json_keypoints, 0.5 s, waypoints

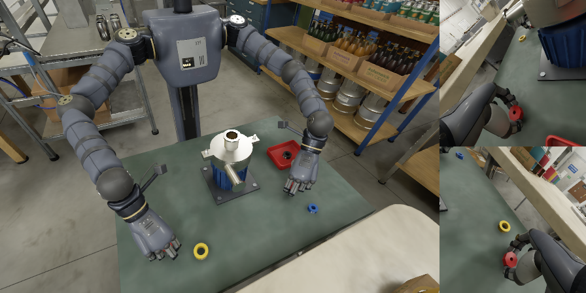R 704 -321 20, 1 0 -100, 93 38 1, 29, tips 15 23 125, 24 67 125, 6 67 126, -9 40 66, -21 39 60. L 704 99 21, 0 0 -100, -61 79 0, 29, tips 15 -23 125, 23 -67 126, 6 -66 126, -10 -40 66, -21 -39 60. Camera 939 -285 591, -63 32 -71, 44 90 1
{"right": {"points": [703.0, -321.2, 140.4, 680.9, -330.4, 20.3, 726.5, -311.9, 20.6], "thumb": [15.0, 22.5, 124.6], "index": [23.9, 66.8, 125.0], "middle": [6.4, 66.6, 125.7], "ring": [-9.5, 40.2, 65.9], "little": [-21.2, 38.8, 59.5]}, "left": {"points": [704.2, 99.0, 140.6, 689.3, 118.2, 20.5, 719.0, 79.6, 20.6], "thumb": [15.2, -22.6, 124.7], "index": [23.5, -66.5, 125.7], "middle": [6.4, -66.1, 125.5], "ring": [-9.8, -40.1, 65.7], "little": [-21.1, -38.9, 59.6]}}

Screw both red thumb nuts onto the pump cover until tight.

{"right": {"points": [703.1, -321.2, 150.4, 688.7, -327.2, 30.3, 718.8, -315.0, 30.5], "thumb": [15.7, 32.1, 122.6], "index": [23.2, 62.2, 124.1], "middle": [6.2, 62.5, 123.6], "ring": [-9.5, 40.2, 62.9], "little": [-21.2, 38.8, 57.5]}, "left": {"points": [703.7, 99.1, 141.1, 694.1, 111.4, 21.1, 713.2, 86.7, 21.1], "thumb": [16.1, -41.4, 120.4], "index": [22.7, -58.2, 122.9], "middle": [5.5, -57.6, 122.1], "ring": [-9.8, -40.1, 62.7], "little": [-20.1, -38.9, 56.1]}}
